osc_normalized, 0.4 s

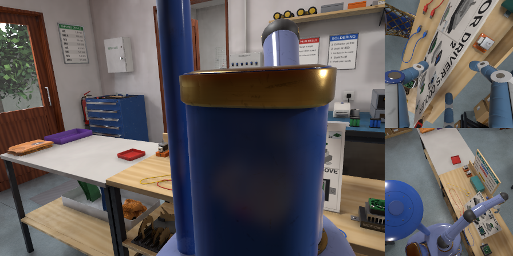R 584 96 265, -17 0 -99, 99 -2 -17, 89, tips 0 -53 146, 46 26 147, -46 26 147. Base. Camera -402 -69 485, 84 49 -24, 49 -87 -6

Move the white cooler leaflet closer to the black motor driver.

[-0.098, 0.009, -0.200, 0.000, 0.000, 0.000, -0.26, 0.000, 0.000, 0.000, 0.000, 0.000, 0.000, 0.000, 0.000, 0.000, 0.000, 0.000, 0.000]
